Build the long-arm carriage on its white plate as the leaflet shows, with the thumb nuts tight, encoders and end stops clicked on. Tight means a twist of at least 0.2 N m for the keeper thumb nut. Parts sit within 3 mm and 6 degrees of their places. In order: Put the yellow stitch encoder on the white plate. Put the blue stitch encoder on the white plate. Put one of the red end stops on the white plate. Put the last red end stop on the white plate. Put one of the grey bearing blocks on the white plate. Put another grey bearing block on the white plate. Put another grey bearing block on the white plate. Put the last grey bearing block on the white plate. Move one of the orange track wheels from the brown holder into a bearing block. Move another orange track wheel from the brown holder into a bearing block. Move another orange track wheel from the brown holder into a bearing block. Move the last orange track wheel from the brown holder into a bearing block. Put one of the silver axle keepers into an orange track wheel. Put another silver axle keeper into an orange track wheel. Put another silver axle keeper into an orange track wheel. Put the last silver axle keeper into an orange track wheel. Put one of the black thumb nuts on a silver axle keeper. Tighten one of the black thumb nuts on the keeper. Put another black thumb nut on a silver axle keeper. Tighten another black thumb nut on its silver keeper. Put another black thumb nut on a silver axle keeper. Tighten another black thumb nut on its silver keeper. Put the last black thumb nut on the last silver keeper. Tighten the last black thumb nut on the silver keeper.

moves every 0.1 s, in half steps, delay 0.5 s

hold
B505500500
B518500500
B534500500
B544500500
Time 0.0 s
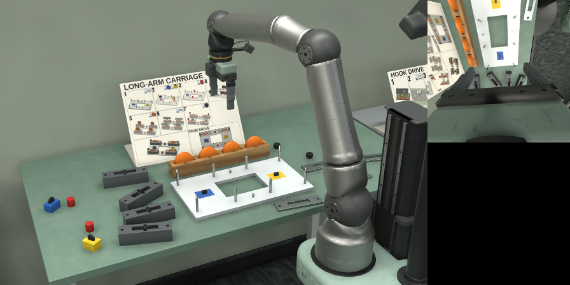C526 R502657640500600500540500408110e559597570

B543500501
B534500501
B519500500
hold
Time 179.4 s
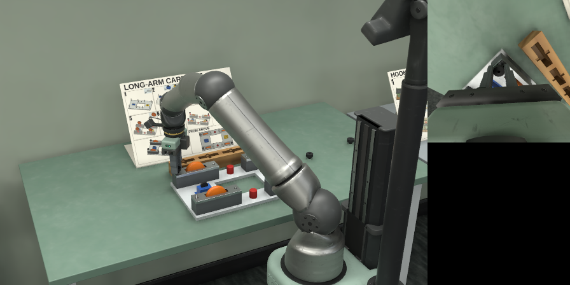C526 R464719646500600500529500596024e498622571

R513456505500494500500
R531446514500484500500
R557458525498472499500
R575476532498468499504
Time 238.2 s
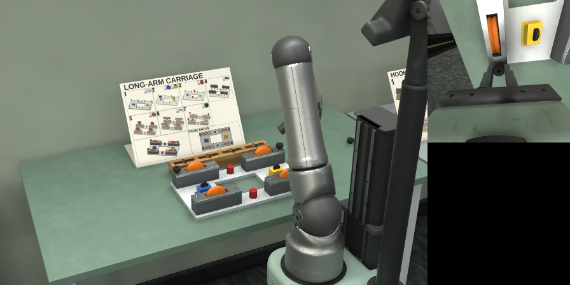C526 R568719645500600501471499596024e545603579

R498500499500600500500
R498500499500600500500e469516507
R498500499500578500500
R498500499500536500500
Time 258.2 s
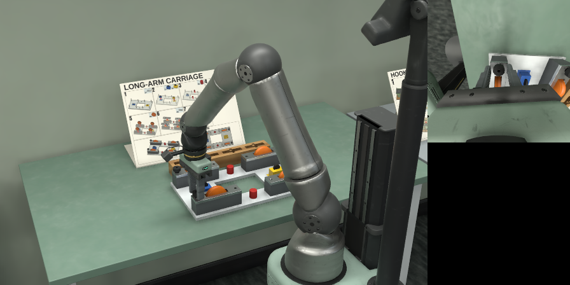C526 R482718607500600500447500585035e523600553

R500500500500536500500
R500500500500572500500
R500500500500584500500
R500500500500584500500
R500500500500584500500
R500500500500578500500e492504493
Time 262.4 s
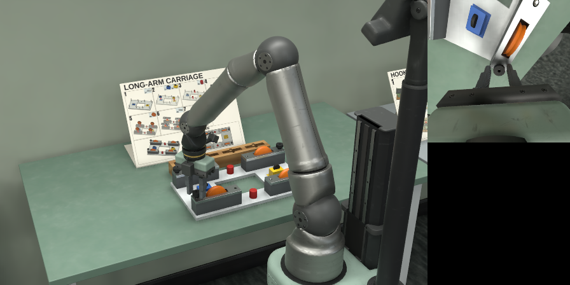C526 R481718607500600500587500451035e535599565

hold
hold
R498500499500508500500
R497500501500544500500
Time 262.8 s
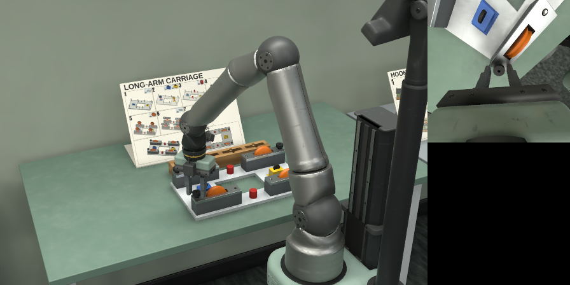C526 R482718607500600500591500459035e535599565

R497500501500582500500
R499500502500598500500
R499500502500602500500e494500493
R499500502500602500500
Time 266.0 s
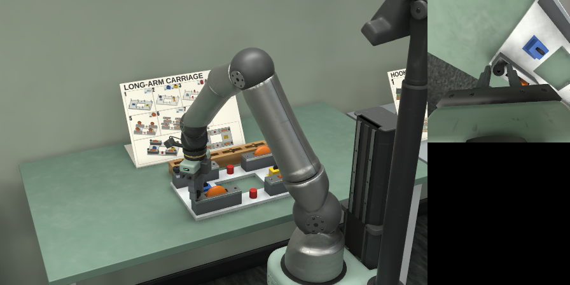C526 R482718607500600500541500591035e519601549

R500500500500400500500
R500500500500398500500
R500500500500398500500
R500500500500400500500
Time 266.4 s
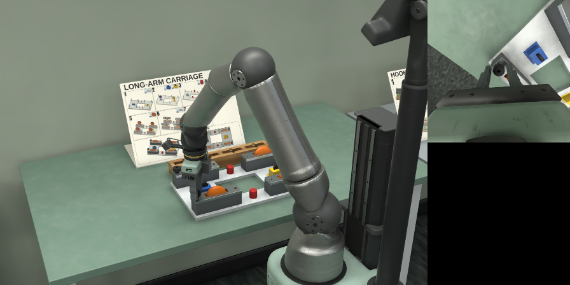C526 R482718607500600500519500598035e520601550

R502500501500400500500
R500500500500398500500
R500500500500400500500
R500500500500400500500
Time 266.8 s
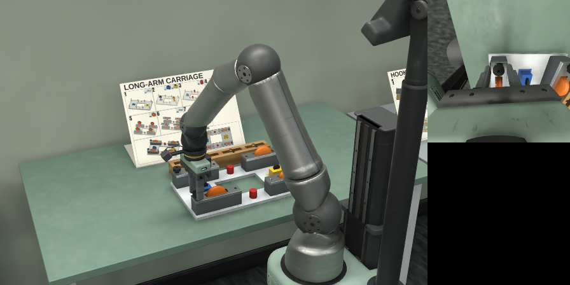C526 R482718607500600500444500583035e523600553

R500500500500400500500
R500500500500398500500e515500517
R500500500500398500500
R499498502500400500500
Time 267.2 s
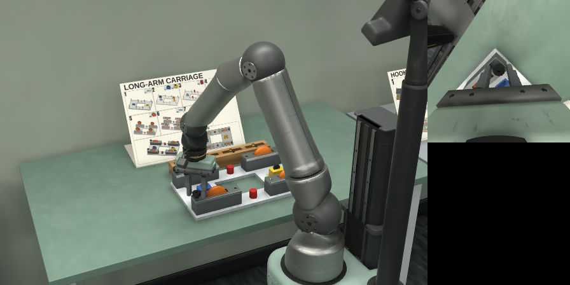C526 R482718607500600500402500519035e526599556

R498500499500400500500
R500500500500398500500
R500500500500398500500
R500500500500400500500
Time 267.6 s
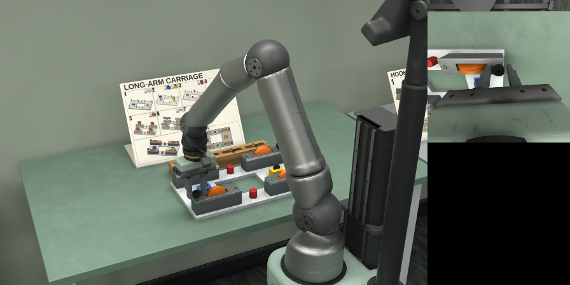C526 R482718607500600500417500444035e528599559

R500500500500400500500
R500500500500400500500
R500500500500400500500
R500500500500398500500
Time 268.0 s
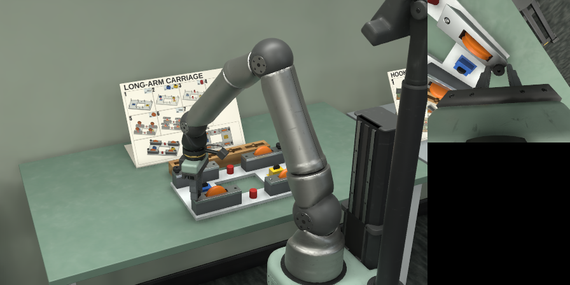C526 R482718607500600500482500402035e531599561

R500500500500406500500e515502517
R500500500500442500500
R500500500
hold
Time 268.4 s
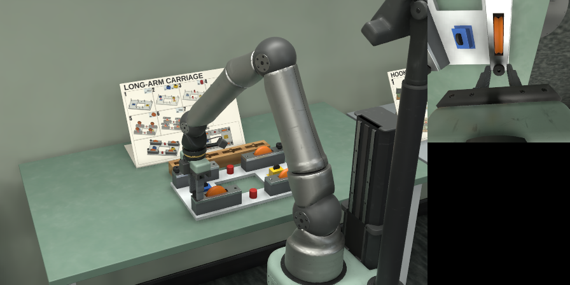C526 R482718607500600500556500417035e533599563

hold
R500500500500500500465
hold
hold
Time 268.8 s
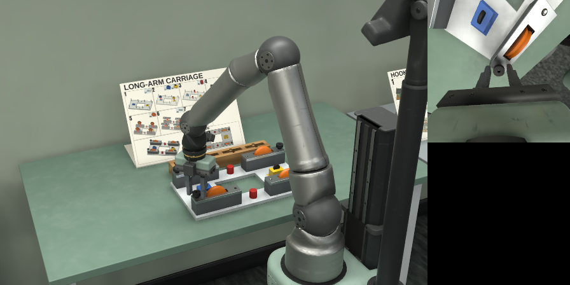C526 R482718607500600500591500459035e535600566

hold
R497500501502508501500
R499500502502544501500
R499500502500582500500
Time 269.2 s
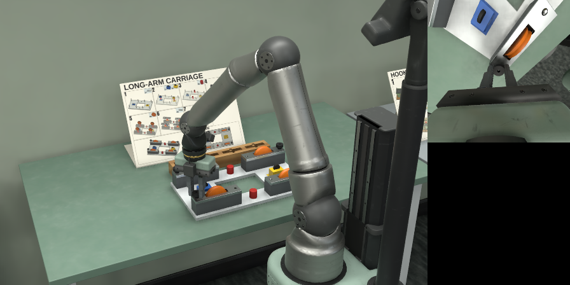C526 R482718607500600500591499459023e535600566

R499500502500598500500
R499500502500602500500
R499500502502602501500
R499500502502602501500
R499500502500602500500
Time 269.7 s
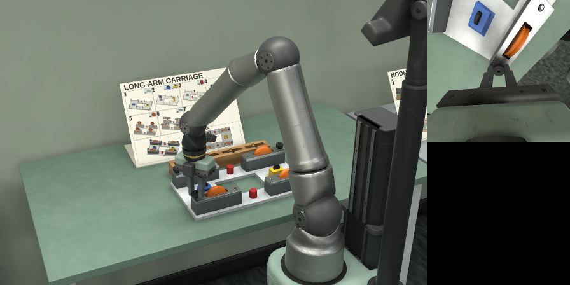C526 R482718607500600500584500446023e535600566

R499500502500602500500
R499500502500602500500
R500500500500600500500
R500500500500600500500
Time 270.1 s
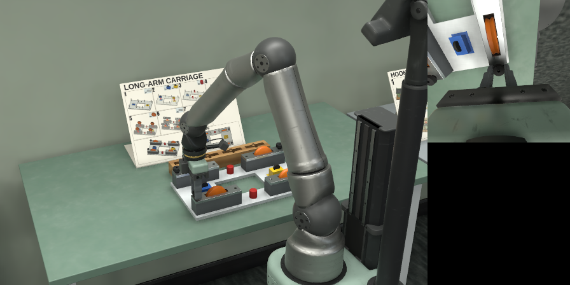C526 R482718607500600500523500403023e532599563

R500500500500602500500
R500500500500602500500e492500493
R500500500500600500500
R500500500500600500500
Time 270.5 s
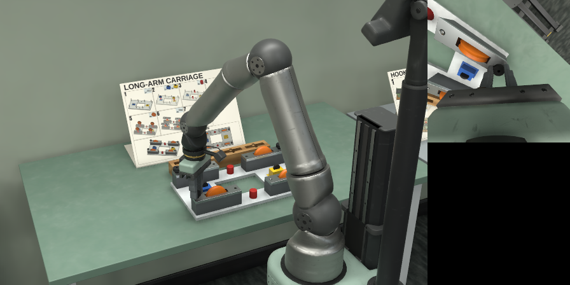C526 R482718607500600500447500415023e530599560

R500500500500600500500
R500500500500602500500
R500500500500602500500
R500500500500600500500
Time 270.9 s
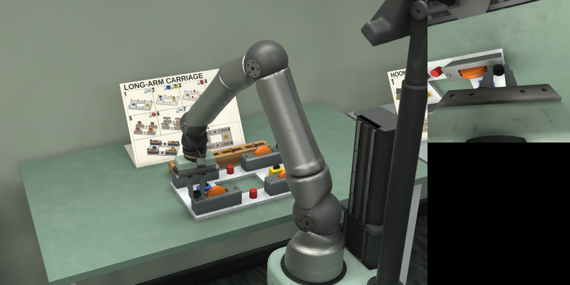C526 R482718607500600500403500478023e527599558

R500500500500600500500
R500500500500602500500e489502489
R500500500500602500500
R500500500500600500500
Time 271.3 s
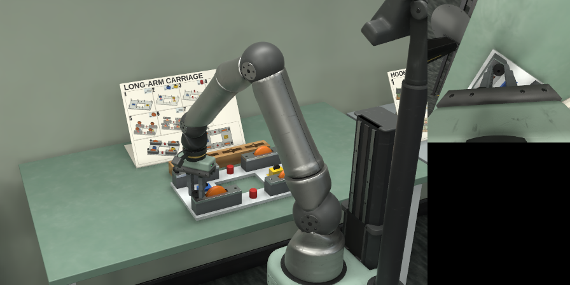C526 R482718607500600500415500553023e525600555

R498500499500594500500
R498500499500558500500
R498500499500518500514
R500500500500502500512
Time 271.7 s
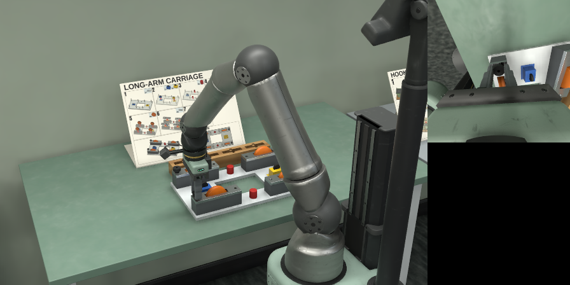C526 R482718607500600500478500597023e522600552

hold
R500500500
R500500500500492500500
R500500500500456500500
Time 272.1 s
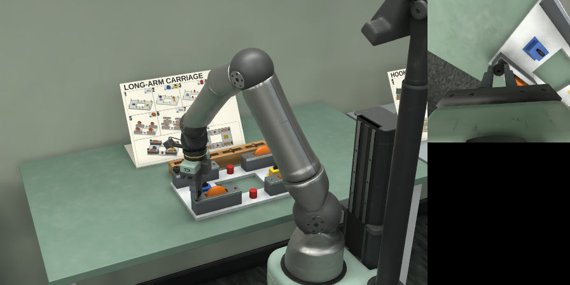C526 R482719607500600500540500592023e519601549

R500500500500418500500
R502500501500402500500
R500500500498400499500
R500500500498400499500
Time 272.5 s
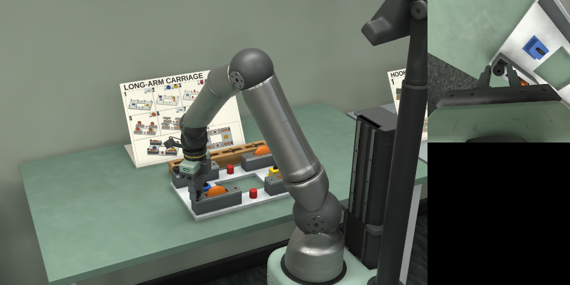C526 R482718607500600500541500591035e519601549

R500500500500398500500
R502500501500398500500
R502500501500400500500
R500500500500400500500e519498516
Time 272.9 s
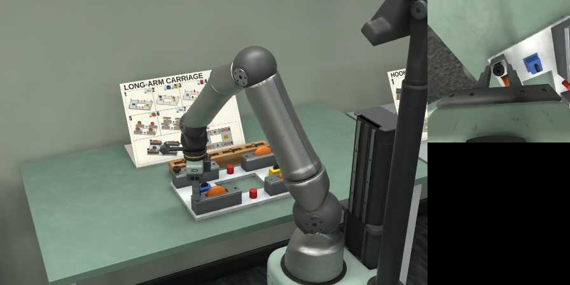C526 R482719607500600500489500599035e521600551

R500500500500400500500
R499500502500400500500
R498500499500400500500
R500500500500400500500
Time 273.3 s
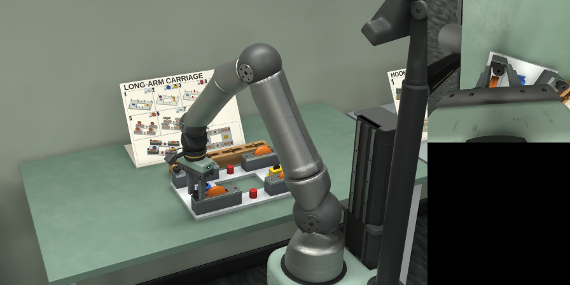C526 R482719607500600500422500563035e524600554

R500500500500398500500
R500500500498398499500
R500500500498400499500
R500500500500400500500
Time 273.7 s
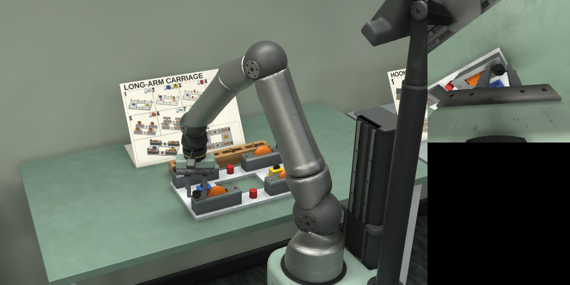C526 R482719607500600500401500489035e527599557

R500500500500398500500
R498500499500398500500
R497500501500400500500
R500500500500400500500
